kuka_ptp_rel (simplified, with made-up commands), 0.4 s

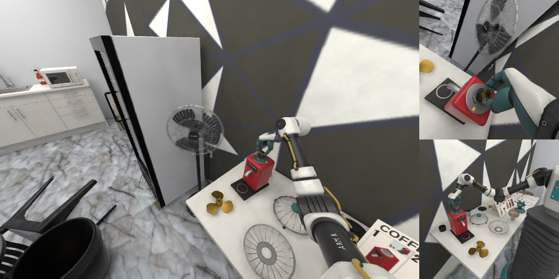R joints 43 37 79 50 -91 -27, 571 -437 252, 0 0 -100, 91 41 0, 13, tips 14 31 124, 24 60 125, 6 59 125, -10 43 56, -22 41 51. Torso joints 404. Base. Camera 84 -27 725, 80 -20 -57, -24 -97 0

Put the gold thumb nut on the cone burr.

PTP_REL {A1 -2.98, A2 -10.48, A3 6.43, A4 -36.58, A5 -2.43, A6 40.28}
GRIP(0.0)
SET_thumb({thumb_x 0.5, thumb_y -0.6, thumb_z 0.9})
SET_index({index_x -0.9, index_y -1.1, index_z -0.1})
